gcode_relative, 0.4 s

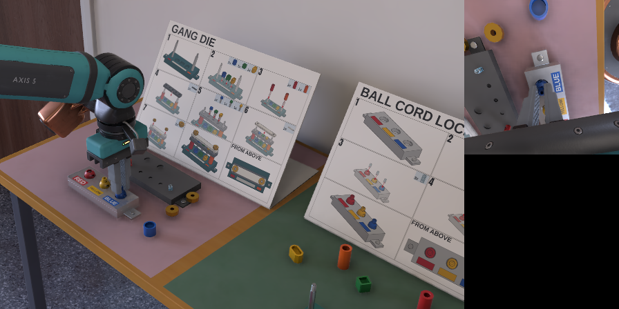R 501 -176 48, 0 0 -100, -96 29 0, 9. Camera -413 -825 837, 77 35 -54, 43 -90 3

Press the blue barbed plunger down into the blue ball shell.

G91 G1 X-0.8 Y0.6 Z-15.4 A0.0 B0.0 C0.0 S0.4
